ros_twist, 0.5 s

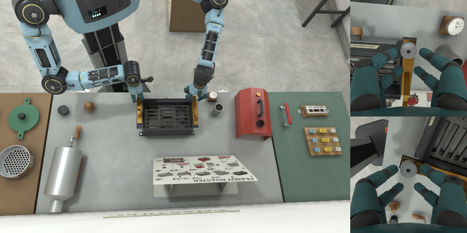R 316 -25 960, 0 -1 -100, 98 -21 0, 35, tips 18 -25 131, 19 26 131, -19 18 129, -19 -17 129. L 480 220 967, 0 0 -100, 46 89 0, 34, tips 19 25 131, 19 -26 131, -19 -18 129, -19 18 129. Base. Camera 802 -207 2026, -25 25 -93, 55 83 8

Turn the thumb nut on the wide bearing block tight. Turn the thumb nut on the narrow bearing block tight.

right_twist: {linear: {x: 0.033, y: 0.016, z: -0.001}, angular: {x: 0.00, y: 0.00, z: 2.07}}
right_gripper: {position: 0.033}
right_thumb: {thumb_x: 0.000, thumb_y: 0.003, thumb_z: 0.002}
right_index: {index_x: 0.000, index_y: 0.000, index_z: 0.000}
right_middle: {middle_x: 0.000, middle_y: 0.002, middle_z: 0.000}
right_ring: {ring_x: 0.000, ring_y: -0.003, ring_z: 0.000}
left_twist: {linear: {x: -0.008, y: 0.036, z: 0.006}, angular: {x: 0.00, y: 0.00, z: 2.07}}
left_gripper: {position: 0.032}
left_thumb: {thumb_x: -0.001, thumb_y: -0.002, thumb_z: 0.001}
left_index: {index_x: 0.000, index_y: 0.000, index_z: 0.000}
left_middle: {middle_x: 0.000, middle_y: -0.003, middle_z: 0.000}
left_ring: {ring_x: 0.000, ring_y: 0.004, ring_z: 0.002}
cmd_vel: {linear: {x: 0.000, y: 0.000}, angular: {z: 0.000}}
